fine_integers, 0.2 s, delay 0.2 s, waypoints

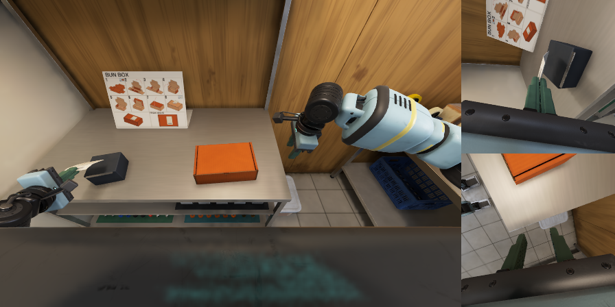R 460 -213 1023, 18 1 -98, 98 -8 18, 40. L 384 519 1002, 88 23 -42, -41 -9 -91, 0. Base. Head 0 50. Camera 105 0 1427, 64 0 -77, 0 -100 0
46039,-21315,102336,22229,20487,2153,4043,38434,51852,100169,-16499,13036,-8156,3,0,0,0,-14,8738

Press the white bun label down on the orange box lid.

46016,-21297,102434,22195,20475,2145,4043,37877,51659,100511,-16541,12985,-8101,0,-2,-7,-1,15,8731
